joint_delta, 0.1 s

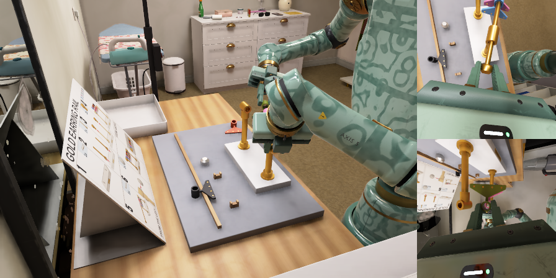R joints -39 45 22 125 -85 59 73, 300 -271 1013, 47 79 -38, -88 40 -26, 20. L joints 52 14 -56 92 110 -106 -18, 402 -41 1015, -23 -52 -82, -91 41 0, 24. Torso joints 426. Base. Camera 732 465 1387, -28 -81 -51, -94 34 -2

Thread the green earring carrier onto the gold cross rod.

R514499482504495491505494 L499500501500501501499490 B500500500
